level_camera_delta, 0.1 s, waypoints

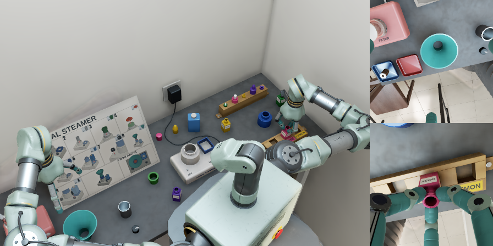R 398 1296 1041, 0 100 0, 97 0 -22, 15, tips 0 -16 146, 13 7 146, -13 8 146. L -420 1093 649, 0 100 0, 70 0 72, 142, tips 0 82 147, 71 -41 147, -71 -41 147. Base. Camera 1378, -1 77 64, 100 2 0

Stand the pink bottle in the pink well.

R499507500500500500486t500512494i485491491m516491491 L500500500500500500500 B500500500
